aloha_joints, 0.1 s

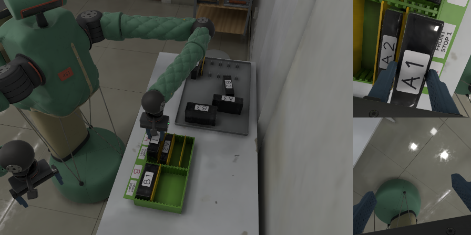R joints 106 92 -89 132 101 -103 60, 485 -499 234, 0 0 -100, -32 -95 0, 110. L joints 94 26 -92 115 93 -88 18, 628 -56 128, 0 0 -100, -95 -33 0, 44. Torso joints 524. Camera 1077 -668 1104, -33 58 -75, 86 50 1
[1.639, 0.453, -1.610, 2.001, 1.618, -1.532, 0.308, 0.40, 1.851, 1.610, -1.556, 2.300, 1.760, -1.793, 1.039, 1.00, 0.524]

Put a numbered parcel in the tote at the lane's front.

[1.614, 0.452, -1.633, 2.002, 1.583, -1.510, 0.310, 0.31, 1.853, 1.609, -1.554, 2.299, 1.763, -1.796, 1.039, 1.00, 0.522]
